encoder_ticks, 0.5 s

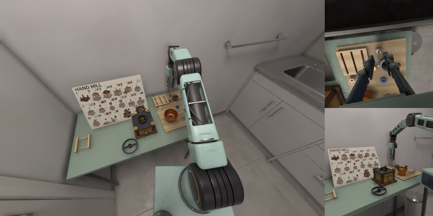R joints -8 63 -8 44 7 72 -25, 710 64 113, 1 0 -100, 47 -89 0, 28. Torso joints 378. Base. Camera -3 135 690, 64 0 -77, 0 -100 0
1955,2770,1963,2548,2128,2873,1763,28,378,0,0,2048

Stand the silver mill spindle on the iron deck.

1955,2769,1963,2555,2128,2865,1763,0,378,0,0,2048
